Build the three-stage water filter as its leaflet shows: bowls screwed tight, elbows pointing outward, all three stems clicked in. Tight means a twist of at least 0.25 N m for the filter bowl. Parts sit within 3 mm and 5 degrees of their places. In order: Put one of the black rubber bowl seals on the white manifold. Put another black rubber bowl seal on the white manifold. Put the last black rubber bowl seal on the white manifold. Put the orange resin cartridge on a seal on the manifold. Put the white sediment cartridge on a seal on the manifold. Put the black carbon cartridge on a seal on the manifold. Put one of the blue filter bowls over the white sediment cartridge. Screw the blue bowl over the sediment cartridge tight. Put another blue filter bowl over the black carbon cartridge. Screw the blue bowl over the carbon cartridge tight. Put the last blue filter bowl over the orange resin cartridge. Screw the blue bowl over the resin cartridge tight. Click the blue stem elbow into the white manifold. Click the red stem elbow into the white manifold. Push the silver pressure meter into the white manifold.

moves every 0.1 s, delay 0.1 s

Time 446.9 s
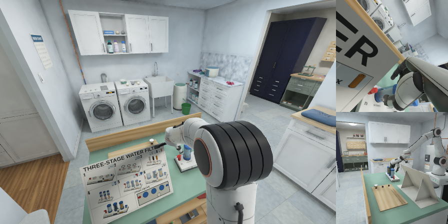C529 R522660413534593514495487599037t522526677i522607678m509562605r486557594l469555585e526545288

R494491509502514508500
R492494511503514507500
R489498513503515507500
R485502514503515508500
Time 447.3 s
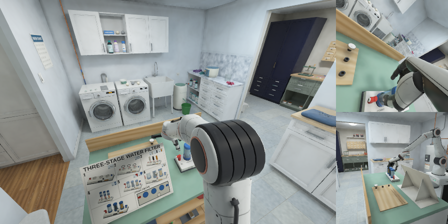C529 R519656418525596511519484597037t522526677i522607678m509562605r486557594l469555585e524546291

R481504516503514508500
R479506518503514508500
R475507521504515508500
R473507524504515508500
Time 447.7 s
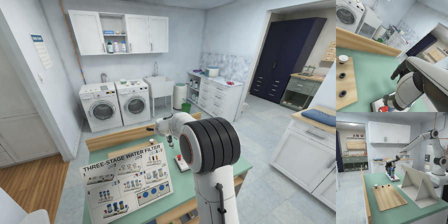C529 R511659425515598511542484589037t522526677i522607678m509562605r486557594l469555585e519550300

R469509527503514508500
R467510530503514508500
R465513529504515508500
R466514527504514508500
